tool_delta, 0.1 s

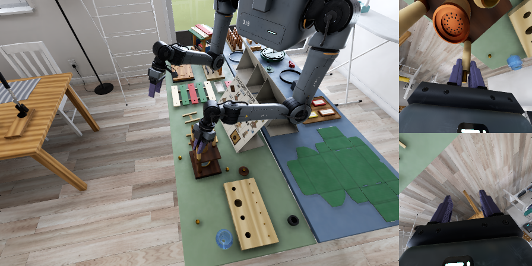R -252 602 758, -33 91 -26, -19 -33 -92, 64. L -31 718 478, -30 91 -28, 69 0 -73, 19. Base. Camera 974, -3 78 62, 100 3 0

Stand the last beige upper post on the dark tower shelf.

R500500500 L500500501500500500514 B500500500
